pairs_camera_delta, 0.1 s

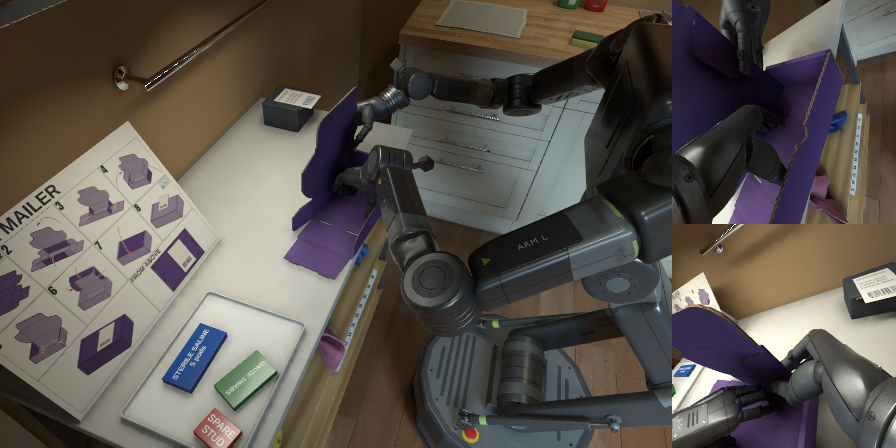R 25 -197 1070, -36 91 -22, -89 -26 39, 8, tips 15 26 124, 20 46 124, 4 51 124, -13 53 121, -28 52 109. L 55 -44 1046, -11 72 69, 37 67 -64, 96, tips 13 9 124, 21 -101 126, 4 -103 125, -13 -103 122, -28 -101 104. Base. Camera 1539, 2 -71 -70

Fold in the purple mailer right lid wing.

R: position x=+9 y=-2 z=+2 rotation rx=+2.7 ry=-3.5 rz=+4.1 grip=+4 thumb thumb_x=+0 thumb_y=-1 thumb_z=-1 index index_x=+1 index_y=+5 index_z=+0 middle middle_x=+0 middle_y=+3 middle_z=+0 ring ring_x=+0 ring_y=+3 ring_z=+0 little little_x=+0 little_y=+4 little_z=+0 | L: position x=+0 y=+7 z=+4 rotation rx=-0.6 ry=+0.2 rz=-0.2 grip=-15 thumb thumb_x=+2 thumb_y=-4 thumb_z=+1 index index_x=+0 index_y=+1 index_z=+0 middle middle_x=+0 middle_y=+2 middle_z=+0 ring ring_x=+0 ring_y=+0 ring_z=+0 little little_x=+0 little_y=-1 little_z=+0 | base forward=+0 left=+0 turn_left=+0.0
